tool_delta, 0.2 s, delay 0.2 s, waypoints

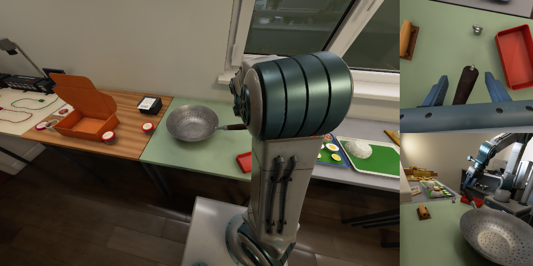R 229 465 484, 35 93 11, 13 7 -99, 63. Base. Camera 634, 0 75 66, 100 0 0

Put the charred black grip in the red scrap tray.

R444489493502513543500 B500500500
